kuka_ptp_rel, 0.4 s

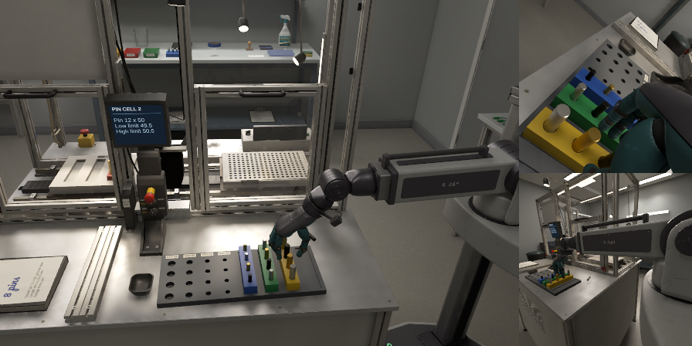R joints 14 87 11 2 -50 -1, 638 -123 970, 1 2 -100, 97 -22 0, 40, tips 15 20 122, 21 75 123, 4 75 123, -12 76 120, -28 78 107. Torso joints 697. Base. Camera 1042 682 1718, -32 -81 -49, -94 35 2

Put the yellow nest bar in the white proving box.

PTP_REL {A1 -0.02, A2 -1.88, A3 1.6, A4 0.05, A5 1.88, A6 -0.07}
GRIP(40.7)
